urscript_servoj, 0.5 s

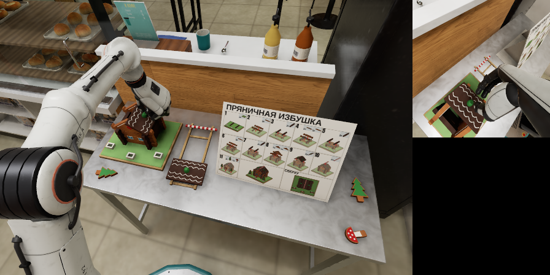R joints 3 27 78 -28 79 72, 730 -17 205, 18 51 -84, 1 -85 -52, 21, tips 22 47 175, 33 89 177, 9 89 177, -14 59 82, -31 59 74. Torso joints 528. Base. Camera 95 -279 837, 60 5 -80, -3 -100 -9
servoj([0.0539, 0.4641, 1.3606, -0.4962, 1.3733, 1.2611])
rq_move(216)
set_thumb([0.022, 0.047, 0.175])
set_index([0.033, 0.089, 0.177])
set_middle([0.009, 0.089, 0.177])
set_ring([-0.014, 0.059, 0.082])
set_little([-0.031, 0.059, 0.074])
set_torso([0.528])
set_base([0.000, 0.000, 0.0000])

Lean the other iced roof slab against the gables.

servoj([0.0070, 0.3922, 1.5663, -0.8281, 1.4422, 1.4878])
rq_move(205)
set_thumb([0.022, 0.042, 0.177])
set_index([0.033, 0.091, 0.178])
set_middle([0.009, 0.091, 0.177])
set_ring([-0.014, 0.057, 0.093])
set_little([-0.030, 0.055, 0.083])
set_base([0.000, 0.000, 0.0001])
